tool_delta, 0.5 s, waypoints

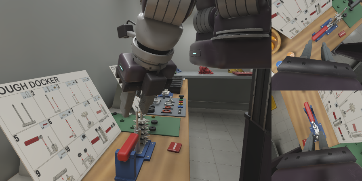R 18 130 609, -25 85 -47, -89 -1 46, 19. L -5 112 378, -23 84 49, 91 1 41, 33. Base. Camera 326, 0 19 98, 100 2 0

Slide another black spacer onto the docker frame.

R496500511500500500491 L501500500 B500500500
